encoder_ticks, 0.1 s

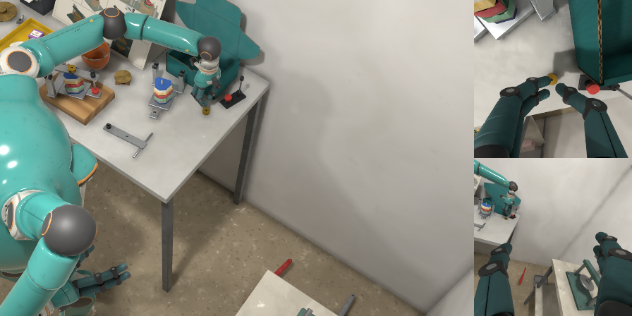R joints 168 65 74 144 -132 -115 -131, 155 -370 347, 90 42 -9, 40 -76 52, 126, tips 0 -75 146, 12 74 147, -12 74 147. L joints 83 50 -66 69 -96 88 56, 583 240 68, 1 1 -100, 94 35 1, 7, tips 0 12 146, 12 -12 147, -12 -12 147. Torso joints 474. Base. Camera 143 -971 1629, 25 51 -83, 95 -31 10
3961,2790,2894,3683,541,743,552,126,0,-75,146,12,74,147,-12,74,147,2993,2614,1301,2831,958,3050,2687,7,0,12,146,12,-12,147,-12,-12,147,474,0,0,2048

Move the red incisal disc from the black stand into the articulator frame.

3961,2790,2894,3682,541,743,552,126,0,-75,146,12,74,147,-12,74,147,2993,2613,1301,2830,958,3050,2686,40,0,29,145,12,-28,146,-12,-28,146,474,0,0,2048
